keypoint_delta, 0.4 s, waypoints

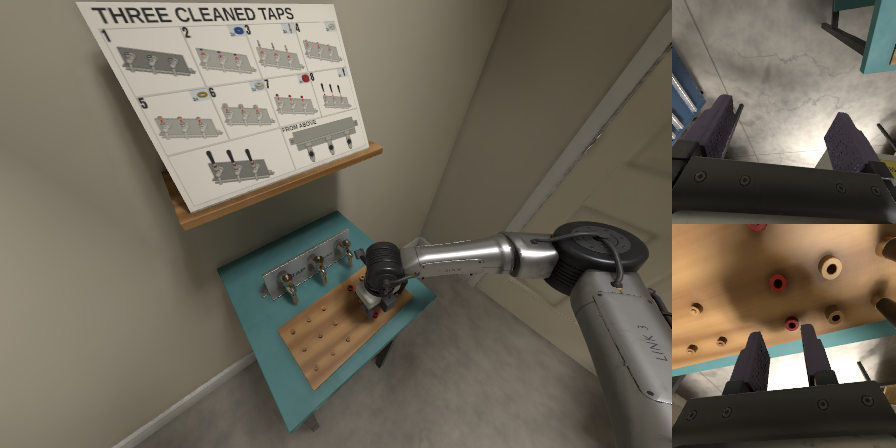R 98 553 273, 0 100 0, 84 0 53, 35. L -398 245 -10, 0 100 0, 95 0 32, 94. Base. Head -19 44. Camera 1419, 0 69 72, 100 0 0

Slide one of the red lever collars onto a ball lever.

R510518499503499495499500502 L500500500499500500499500500 B500500500
